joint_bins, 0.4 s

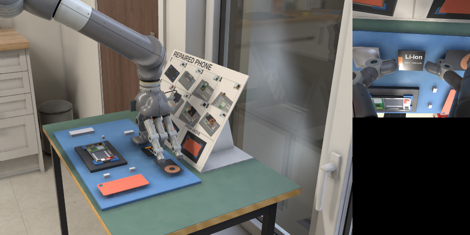R joints -10 70 -28 56 10 70 49, 783 -45 40, 0 -2 -100, 9 -100 2, 49, tips 0 -38 159, 30 116 164, 0 35 162, -30 125 157. Torso joints 798. Base. Camera 408 -1069 553, 38 85 -36, 91 -40 0

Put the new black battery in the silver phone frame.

129 131 128 126 129 127 130 83 128 128 128 128 128 128 128 128 128 128 128 128 128 128 128 128
